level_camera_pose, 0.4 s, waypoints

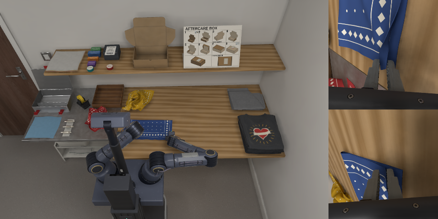R -1 1627 1130, -7 72 70, -9 69 -72, 12. L -389 1627 1135, 2 72 69, -1 69 -72, 12. Base. Camera 2449, -2 75 66, 100 3 0
R500907532493572570491569428012 L403907534502572569499569428012 B500500500

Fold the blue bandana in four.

R500906530493572569491569428017 L403906531502572569499569428015
